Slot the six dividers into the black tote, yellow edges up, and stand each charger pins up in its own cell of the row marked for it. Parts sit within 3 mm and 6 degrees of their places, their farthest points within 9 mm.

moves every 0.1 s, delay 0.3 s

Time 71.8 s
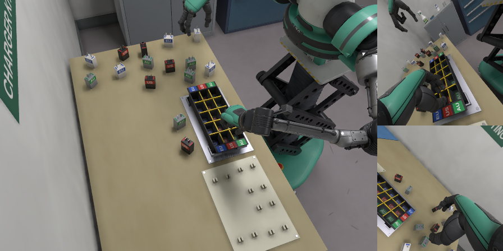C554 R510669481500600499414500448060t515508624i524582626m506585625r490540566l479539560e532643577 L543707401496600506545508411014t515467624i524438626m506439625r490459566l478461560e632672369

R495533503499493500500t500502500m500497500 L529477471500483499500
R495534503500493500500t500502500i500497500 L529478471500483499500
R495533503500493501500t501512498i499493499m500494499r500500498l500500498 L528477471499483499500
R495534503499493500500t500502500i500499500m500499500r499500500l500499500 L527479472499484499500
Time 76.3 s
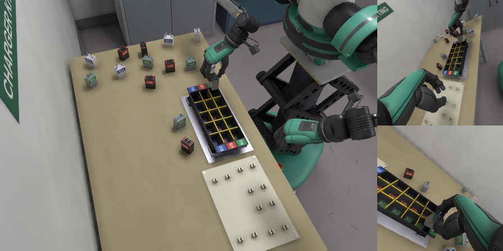C554 R526702457498600499405497470022t515529624i524565626m506566625r490542556l478541551e522659546 L573684370495600502588505453014t515467624i524439626m506439625r490459566l478461560e675637377

hold
R500505498499501500500
R500512497498502501500
R500518498
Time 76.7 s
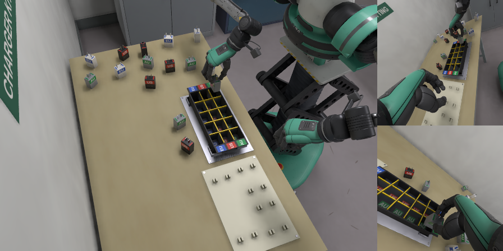C554 R528704456497600499404497474022t515528624i524565625m506566625r490543556l478542551e522660543 L573684370495600502588505453014t515467624i524439626m506439625r490459566l478461560e675637377

R500521500
R500521501e501506501
R501519502
R501514501
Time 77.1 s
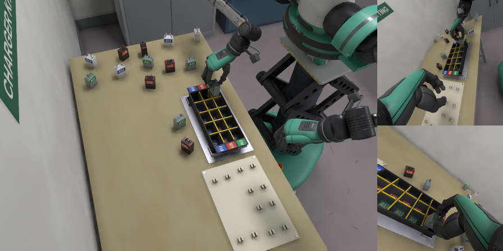C554 R528710455497600497403496476022t515529624i524565625m506566625r490543556l478542551e522662543 L573684370495600502588505453014t515467624i524439626m506439625r490459566l478461560e675637377

R501510501t501509498i499496499m500496499
R500505500t500503500i500499500m500499500
R500503501t500499500i500501500m500501500
Rt500499500i500501500m500501500
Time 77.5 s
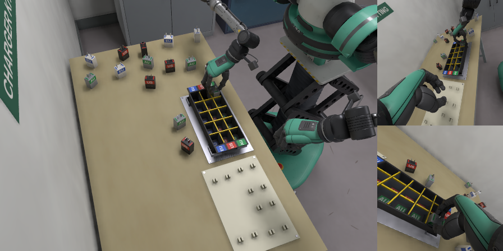C554 R528717455496600497403496476022t515528624i524565625m506566625r490543556l478542551e523665543 L573684370495600502588505453014t515467624i524439626m506439625r490459566l478461560e675637377

Rt500498500i500502500m500502500
R500500500t500498500i500502500m500502500
Rt500495500i500505500m500504500r500499501l500499501
Rt500496500r500497503l500500503
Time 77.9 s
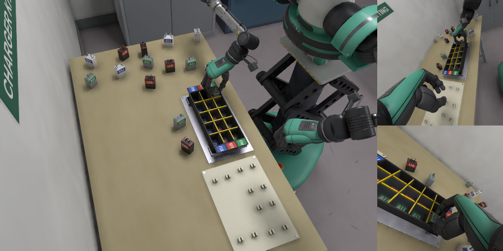C554 R528718455496600497403496476025t515527625i524566626m506567626r490543556l478542551e523666543 L573684370495600502588505453014t515467624i524439626m506439625r490459566l478461560e675637377

Rr500498506l500499504
R500496500l501497504
R500479500r500500503l501498505
R499460500t500499500i500501500m500501500r500500502e497481500
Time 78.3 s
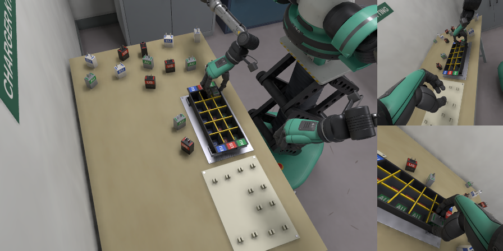C554 R528718455496600497403496476034t515522625i524571626m507571626r490541558l478541553e523666543 L573684370495600502588505453014t515467624i524439626m506439625r490459566l478461560e675637377

R494450502500498500500t500493500i500507500m500507500r500500502e497475504
R487451505501497499500t500491500i500509500m500508500r500500502l500500502
R471467511501496499500r500500502
R457484516500496500500r500500502
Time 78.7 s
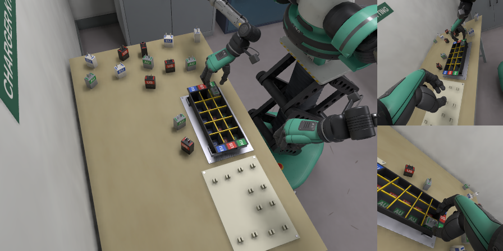C554 R527707455496600497403496475036t515522625i524572626m507572626r490540563l478539558e522662543 L573684370495600502588505453014t515467624i524439626m506439625r490459566l478461560e675637377

R450498520500495500500r500500502l501500500
R449505521500495499500
R448508520500496499500e508500529
R448508520500496500500
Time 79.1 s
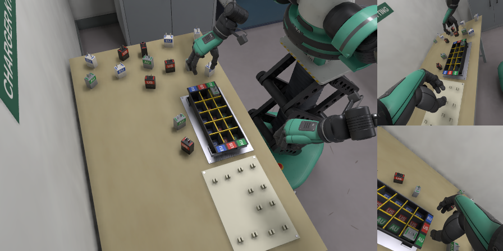C554 R516695460497600498405497470052t515513625i524580626m507580626r490540565l478539560e523655552 L573684370495600502588505453014t515467624i524439626m506439625r490459566l478461560e675637377

R449508520500496501500
R449509520500496500500
R448508520500495500500
R448508520500495500500
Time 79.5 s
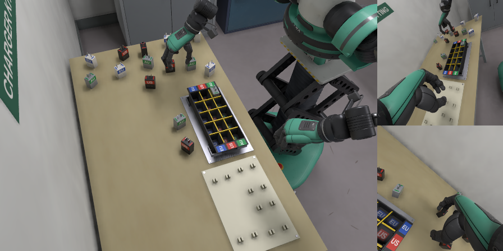C554 R494698469499600498407499464052t515513625i524580626m507580626r490540566l479539559e526656565 L573683370495600502588505453014t515467624i524439626m506439625r490459566l478461560e675636377

R449508520500496500500
R449508519500496500500e498500495
R449508519500496501500
R449509519501496501500
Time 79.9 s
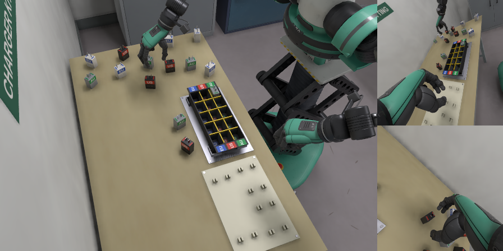C554 R469702479500600499410500456052t515513625i524580626m507580626r490540566l479539559e527657568 L573684370495600502588505453014t515467624i524439626m506439625r490459566l478461560e675637377

R450510519501496500500
R452512517500496500500
R461513514500496501500
R472514510
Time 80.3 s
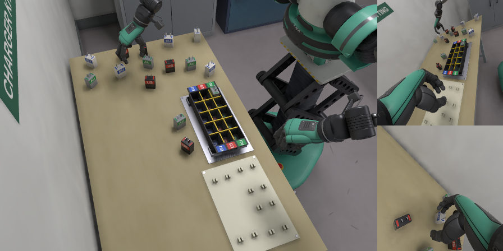C554 R446706487501600500413501451052t515513625i524580626m507580626r490540566l479539559e526658564 L573684370495600502588505453014t515467624i524439626m506439625r490459566l478461560e675637377

R485509505
hold
R500499499
hold
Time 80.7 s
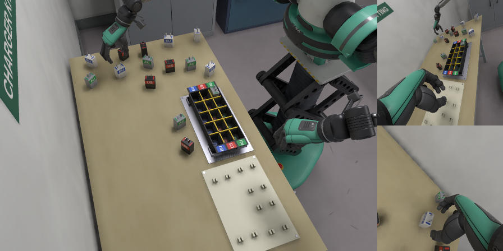C554 R432711493501600499415501447052t515513625i524580626m507580626r490540566l479539559e523661552 L573684370495600502588505453014t515467624i524439626m506439625r490459566l478461560e675637377

R500501498
R503507493
R505514488
R504517490
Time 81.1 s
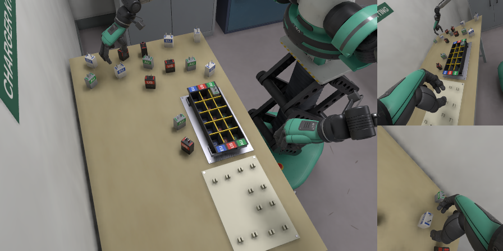C554 R431711493501600500415500447052t515513625i524580626m507580626r490540566l479539559e523661551 L573684370495600502588505453014t515467624i524439626m506439625r490459566l478461560e675637377

R502517496t500503500i500497500m500496500
R501513500t500506500i500495500m500494500
R500507501i500495500m500494500
R500503501t500505500i500494500m500494500
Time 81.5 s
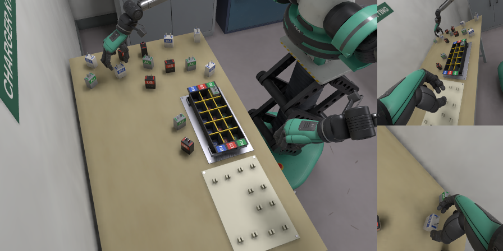C554 R432717489501600500415500447052t515513625i524580626m507580626r490540566l479539559e523663549 L573684370495600502588505453014t515467624i524439626m506439625r490459566l478461560e675637377

Rt500505500i500494500m500494500
Rt500501500i500494500m500499500
Rt500500499i500494499
Rt500504499i500498499m500497499
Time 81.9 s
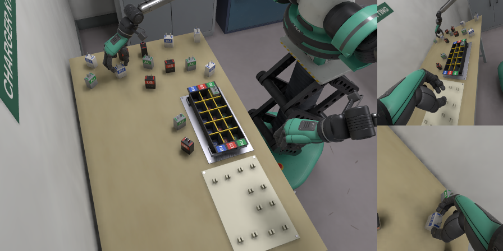C554 R432720490501600500415500447041t515518625i524575626m507573626r490540566l479539559e523665549 L573684370495600502588505453014t515467624i524439626m506439625r490459566l478461560e675637377

Rt501510498i499497499m500494498r500500499l500500499
Rt501515498i499496499m500493498r500500497l500500497
Rt501515498i499495499
Rt501514498i499494499m499493498r500500497l501500497
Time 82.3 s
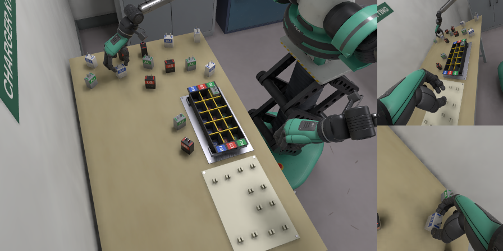C554 R432721490501600500415500447038t515518624i524570625m507571626r490540566l479539559e523665549 L573684370495600502588505453014t515467624i524439626m506439625r490459566l478461560e675637377

Rr500500497l501501498
R501492500500498500500l501501498
R502480499500496500500r500500497l500500498
R507468496500491500500e498485507
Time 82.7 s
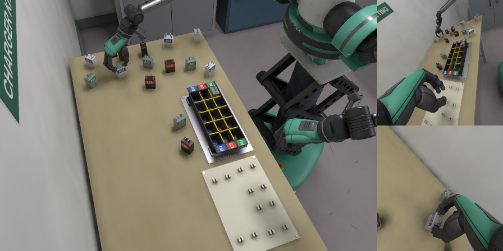C554 R432721490501600500415500447036t515520625i524570625m507571626r490540563l479539556e523665549 L573684370495600502588505453014t515467624i524439626m506439625r490459566l478461560e675637377

R517460491500485500500t500513498r500501497l500500498
R529462486500482499500
R539471481500481499500
R545480477500481500500m500493498r499501498l500501499
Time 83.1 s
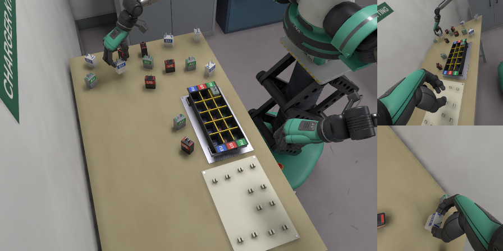C554 R435711488500600500421500439036t515520625i523570625m506571626r490540559l479540554e523662551 L573684370495600502588505453014t515467624i524439626m506439625r490459566l478461560e675637377

R548488475500481500500
R550495475500480499500
R550499475500480499500r500502499l500501499e501500506
R550501475500481499500
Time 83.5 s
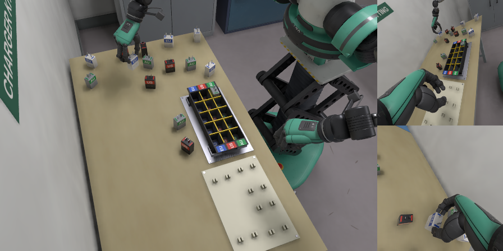C554 R449700481500600500438500421036t515520625i523570625m506571626r490541557l479540552e524658558 L573684370495600502588505453014t515467624i524439626m506439625r490459566l478461560e675637377

R550501474500481499500
R550501474500480499500
R550502475500480499500
R550503475500481499500
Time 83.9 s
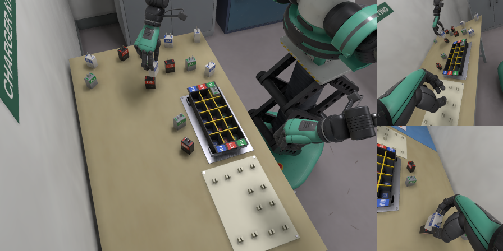C554 R470699470500600501464500407036t515520625i523570625m506571626r490543556l478542551e525659562 L573684370495600502588505453014t515467624i524439626m506439625r490459566l478461560e675637377

R549503475500481499500
R544504478500481499500e497502487
R537505482500481500500
R527506486500484500500
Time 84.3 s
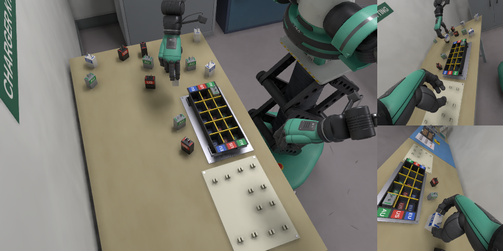C554 R491700459500600501492501400036t515520625i523570625m506571626r490543556l478542551e525661560 L573684370495600502588505453014t515467624i524439626m506439625r490459566l478461560e675637377

R519508490500488499500
R512506494500493499500
hold
R501500500
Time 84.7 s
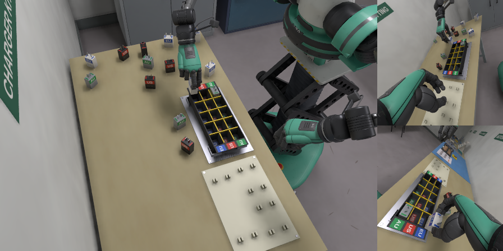C554 R508702450499600501521501402036t515520625i523570625m506571626r490543556l478542551e524663554 L573684370495600502588505453014t515467624i524439626m506439625r490459566l478461560e675637377

R500500501499500500500
hold
R500500500500500500500
R501503499
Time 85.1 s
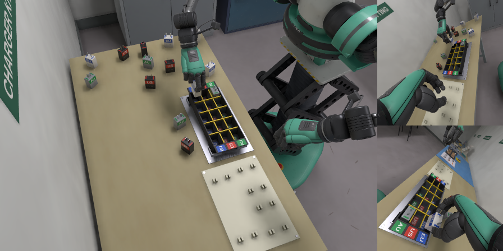C554 R510704449500600501525501403036t515520625i523570625m506571626r490543556l478542551e524664552 L573684370495600502588505453014t515467624i524439626m506439625r490459566l478461560e675637377

R502509498500499500500
R503515499
R502520500
R500521500t499513497i500494499
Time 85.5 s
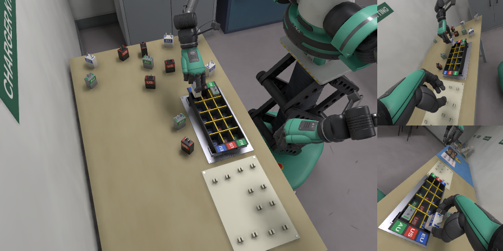C554 R511705449500600501526501403036t515520625i523570625m506571626r490543556l478542551e524664553 L573684370495600502588505453014t515467624i524439626m506439625r490459566l478461560e675637377

R499520500
R499516500
R500512501
R500507501t500506499i500497499m500496499
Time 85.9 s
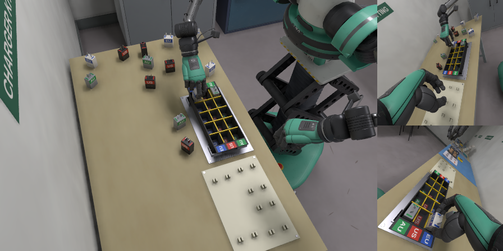C554 R511712449500600501526501404036t515520625i524570625m506571626r490543556l478542551e524668552 L573684370495600502588505453014t515467624i524439626m506439625r490459566l478461560e675637377

R500504501t501500500i500501500m500499500
R500502500t500499500m500501500
Rt500499500i500502500m500502500
Rt500499500i500502500m500503500
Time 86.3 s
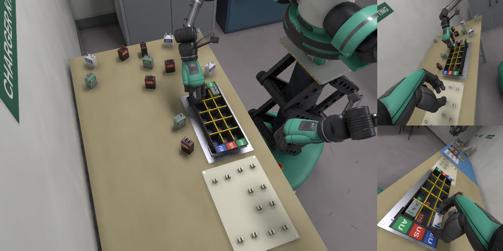C554 R511718449500600501526501404037t514519624i524570625m506571626r490543556l478542551e525670552 L573684370495600502588505453014t515467624i524439626m506439625r490459566l478461560e675637377

Rt500498500i500503500m500503500
Rt500494500i500507500m500505500r500498504l501498502
Ri500506500r500499503l501497503
Rt501495500r500498507l500498505
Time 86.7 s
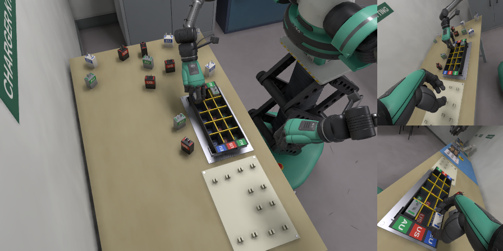C554 R511718449500600501526501404041t514518624i524573625m506574626r490543556l478542551e525670552 L573684370495600502588505453014t515467624i524439626m506439625r490459566l478461560e675637377

R500495500t501500500l500499504
R500487500r500500504
R497475504500503500500t500507500i500495500m500494499r500500504l501500504e498486505
R491463510500509500500e498480512
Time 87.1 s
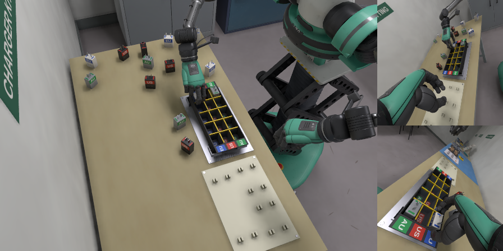C554 R511718449500600501526501404051t514512624i524579625m506578626r490541560l479539554e525670552 L573684370495600502588505453014t515467624i524439626m506439625r490459566l478461560e675637377

R482463519500513500500t500505500i500495500
R473473529500514500500t500501500i499499500m500499500
R466485535499514500500t500505500i499497500m500498500r500500499l500500499
R465494537499513499500t500501500i500499500m500500501r500499500l500501500
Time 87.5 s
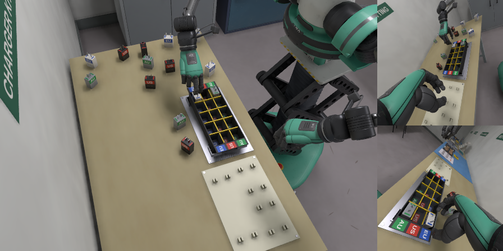C554 R508706452500600500518500402041t515518624i524575625m506573625r490541566l479539559e524665555 L573684370495600502588505453014t515467624i524439626m506439625r490459566l478461560e675637377

R465501538500513499500t500503500i500498500m500499500l500500499
R464504537500514500500t500500499i500501500m500501500l500500501e509496523
R464506537500514500500t500501500e509495521
R465506537500514500500t500499500i500501500
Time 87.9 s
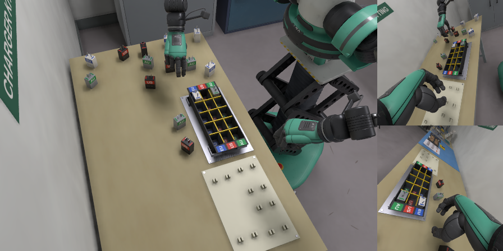C554 R494701467501600499497499400037t515521624i524572625m506572625r490540566l479539559e527662566 L573684370495600502588505453014t515467624i524439626m506439625r490459566l478461560e675637377

R465508537500514501500r500501500
R465509537500514501500
R466510537500514500500
R466510536500514500500
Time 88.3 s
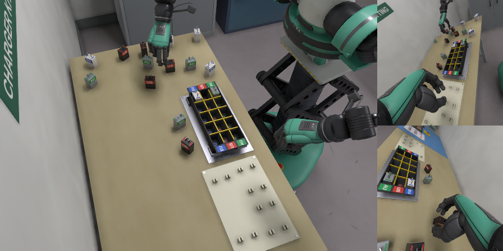C554 R479703483501600499476499403037t515521624i523573625m506573625r490540566l478539560e531661575 L573684370495600502588505453014t515467624i524439626m506439625r490459566l478461560e675637377

R470511531500512501500
R477513524500509501500
R486511515500505501500
R495505507
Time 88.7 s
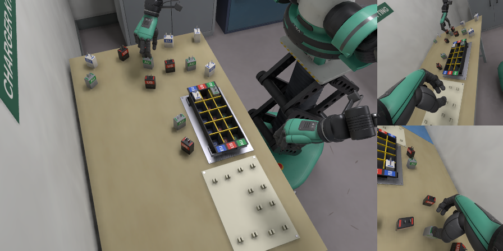C554 R464708499500600498457499410037t515521624i523573625m506573625r490540566l478539560e534662580 L573684370495600502588505453014t515467624i524439626m506439625r490459566l478461560e675637377

R499500502
R500499499500500500500
hold
hold
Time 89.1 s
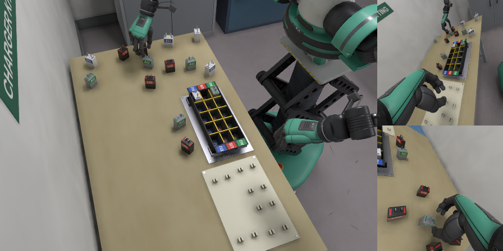C554 R459712505499600498451498413037t515521624i523573625m506573625r490540566l478539560e534663580 L573684370495600502588505453014t515467624i524439626m506439625r490459566l478461560e675637377

hold
R504507498500493500500
R506514496500488500500
R505518497500491500500e498504496
R502517499t500503500i500497500m500497500
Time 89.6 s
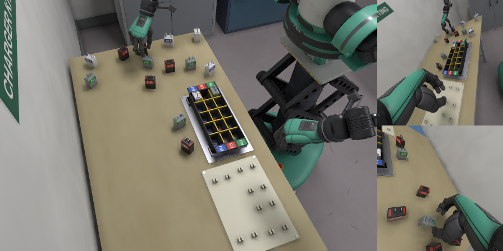C554 R459711504500600498451498413037t515521624i523573625m506573625r490540566l478539560e534663580 L573684370495600502588505453014t515467624i524439626m506439625r490459566l478461560e675637377

R500512500t500505500i500495500m500495500
R501508500i500495500m500495500
Rt500504500i500495500m500495500
R500501500t500504500i500495500m500495500
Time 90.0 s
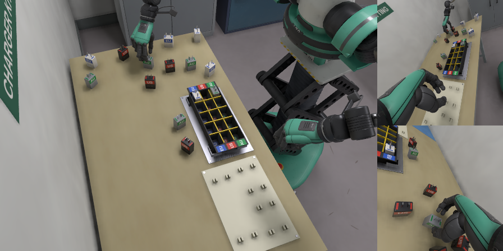C554 R460718503500600498462498408036t515521624i523572625m506572625r490540566l478539560e534665579 L573684370495600502588505453014t515467624i524439626m506439625r490459566l478461560e675637377

Rt500504500i500495500m500495500
Rt500499500i500495500m500500499
Rt500503499i500499499m500498499l500500499
Rt500508498i500498499m500497499r500500498l500500498
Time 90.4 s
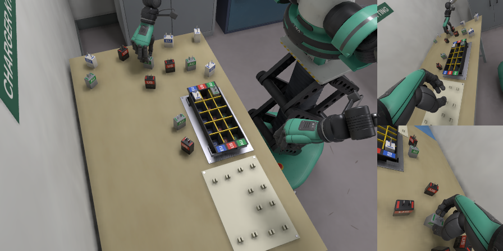C554 R460720503500600498462498408025t515526624i524566626m506566625r490540566l478539560e534666579 L573684370495600502588505453014t515467624i524439626m506439625r490459566l478461560e675637377

Rt501513497i499496499m500495499r500500497l501500497
Ri499495499m500494498r500500497
R500497500i499494499r500500497l501501497
R502488499500501500500i499494498r500500497
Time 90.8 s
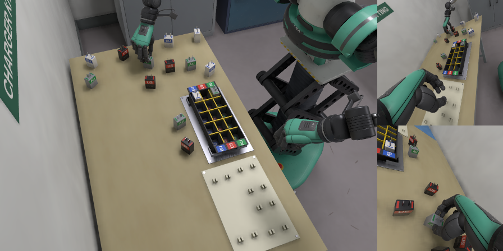C554 R460720503500600498462498408024t515526624i524564625m506565625r490541566l478539560e534666578 L573684370495600502588505453014t515467624i524439626m506439625r490459566l478461560e675637377

R505477496500504500500r500500497l500500498
R514470488500508500500r500500497l500500498
R524468480500511500500
R532472473500512500500r500501497l500501498
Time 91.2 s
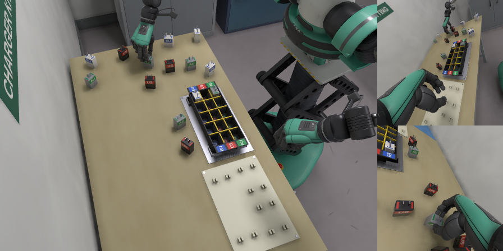C554 R461719503500600498461498408022t515527624i524564626m507565625r490540562l479540556e534665579 L573684370495600502588505453014t515467624i524439626m506439625r490459566l478461560e675637377

R537479469500512499500
R540484467499512499500e498492499
R540487467499512500500m499494498r499501498l500501498
R540490466500512499500
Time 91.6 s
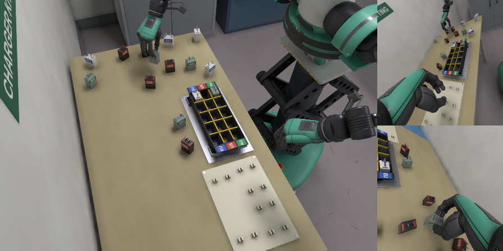C554 R468707497499600498450498413022t515527624i523564625m507565625r490540559l479540554e535661582 L573684370495600502588505453014t515467624i524439626m506439625r490459566l478461560e675637377

R541492466500513499500
R541492466500513499500
R541492466500512499500
R540492466500512500500e484499465
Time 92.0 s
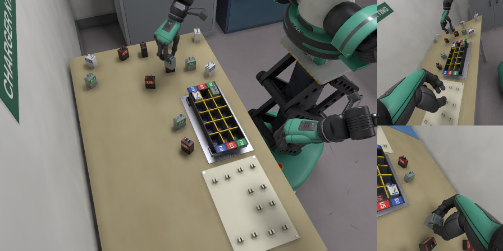C554 R487700481499600498434498425022t515527624i523564625m506564625r490542556l478541551e533659580 L573684370495600502588505453014t515467624i524439626m506439625r490459566l478461560e675637377

R540493466500513500500e484497459
R541493466500513499500e486498453
R541493466500513499500e489499447
R540496467500512500500e492499445
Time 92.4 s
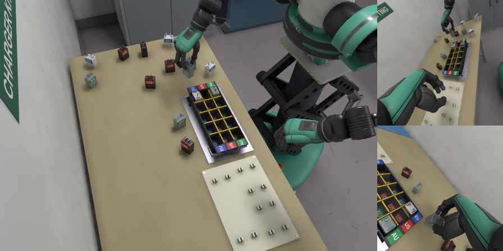C554 R504697466499600498421498439022t515527624i523564625m506564625r490542556l478542551e527659568 L573684370495600502588505453014t515467624i524439626m506439625r490459566l478461560e675637377

R537502469500512500500e497501445
R529511475500512500500
R520517483500512500500
R511520492500510500500
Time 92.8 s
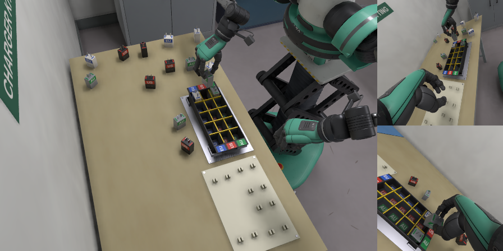C554 R522695451499600498410498456022t515527624i523564625m506564625r490542556l478542551e522658546 L573684370495600502588505453014t515467624i524439626m506439625r490459566l478461560e675637377

R504517497500506500500
R501509500
R500503500
hold
